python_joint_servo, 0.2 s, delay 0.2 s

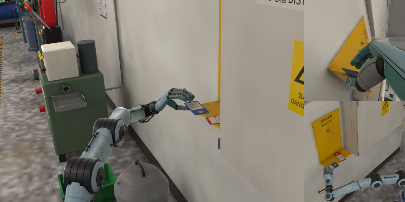R joints -10 43 29 38 68 -103 -74, 1109 -102 5, 8 -97 -21, 2 -21 98, 36, tips 18 29 148, 25 83 149, 4 83 149, -15 83 145, -33 86 130. Camera -407 -640 693, 83 40 -39, 41 -91 -6
arm.servo_j([-0.175, 0.753, 0.512, 0.659, 1.184, -1.794, -1.285])
arm.gripper.move(0.036)
arm.move_thumb(0.018, 0.029, 0.148)
arm.move_index(0.025, 0.083, 0.149)
arm.move_middle(0.004, 0.083, 0.149)
arm.move_ring(-0.015, 0.083, 0.145)
arm.move_little(-0.033, 0.086, 0.130)

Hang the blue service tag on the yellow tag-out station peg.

arm.servo_j([-0.175, 0.752, 0.513, 0.660, 1.183, -1.793, -1.284])
arm.gripper.move(0.024)
arm.move_thumb(0.018, 0.035, 0.148)
arm.move_index(0.025, 0.076, 0.149)
arm.move_middle(0.004, 0.077, 0.149)
arm.move_ring(-0.015, 0.077, 0.145)
arm.move_little(-0.033, 0.080, 0.130)
